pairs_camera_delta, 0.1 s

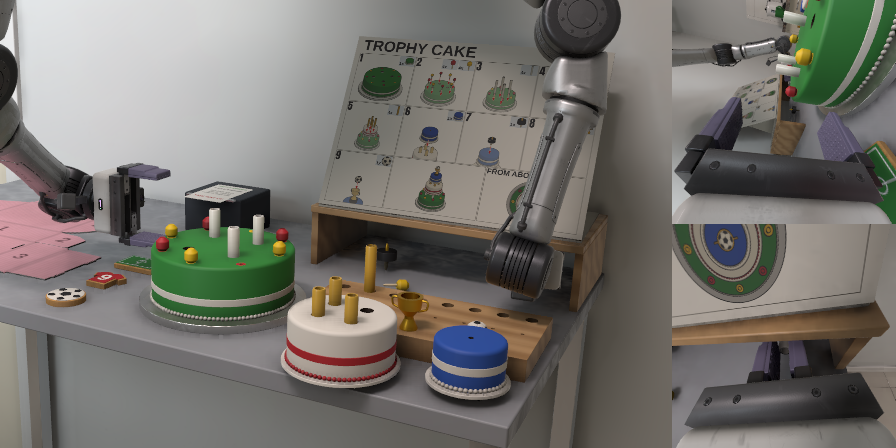R 293 65 1352, 30 6 95, 94 12 -31, 14. L -274 -25 1393, 92 14 -37, -4 96 26, 94. Base. Camera 465, 4 -96 -26

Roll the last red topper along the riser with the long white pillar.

R: position x=-5 y=+1 z=-9 rotation rx=-0.2 ry=-0.1 rz=+0.4 grip=-5 | L: position x=+0 y=+0 z=+0 | base forward=+0 left=+0 turn_left=+0.0
